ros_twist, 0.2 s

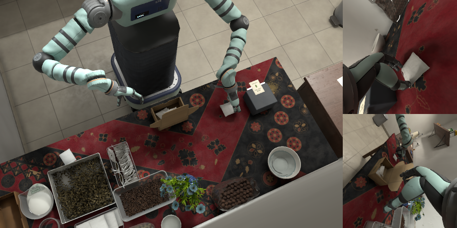R 477 -248 953, 34 0 -94, 25 96 9, 81, tips 13 -10 103, 18 89 104, 3 90 105. L 617 229 761, 4 21 -98, -100 1 -4, 41, tips 13 -13 104, 18 -66 105, 3 -66 105. Base. Camera 1036 -356 2318, -30 17 -94, 41 91 4

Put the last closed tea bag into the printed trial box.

right_twist: {linear: {x: 0.000, y: 0.000, z: 0.000}, angular: {x: 0.00, y: 0.00, z: 0.00}}
right_gripper: {position: 0.081}
right_thumb: {thumb_x: 0.000, thumb_y: 0.000, thumb_z: 0.000}
right_index: {index_x: 0.000, index_y: 0.000, index_z: 0.000}
right_middle: {middle_x: 0.000, middle_y: 0.000, middle_z: 0.000}
left_twist: {linear: {x: 0.000, y: -0.003, z: -0.037}, angular: {x: 0.00, y: 0.00, z: 0.00}}
left_gripper: {position: 0.033}
left_thumb: {thumb_x: 0.000, thumb_y: -0.009, thumb_z: 0.000}
left_index: {index_x: 0.000, index_y: 0.021, index_z: 0.000}
left_middle: {middle_x: 0.000, middle_y: 0.021, middle_z: 0.000}
cmd_vel: {linear: {x: 0.000, y: 0.000}, angular: {z: 0.00}}
